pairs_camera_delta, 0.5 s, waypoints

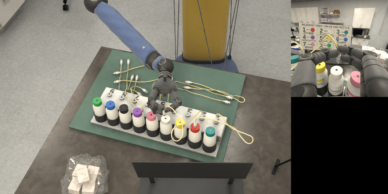R 76 59 1687, -6 76 -65, -100 0 10, 0, tips 0 -13 159, 15 5 160, -15 13 162. Base. Camera 1548, -8 -64 -77

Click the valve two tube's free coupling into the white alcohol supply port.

position x=+4 y=+3 z=+13 thumb thumb_x=+0 thumb_y=+7 thumb_z=-4 index index_x=+0 index_y=-4 index_z=-2 middle middle_x=+0 middle_y=-8 middle_z=-4 | base forward=+0 left=+0 turn_left=+0.0
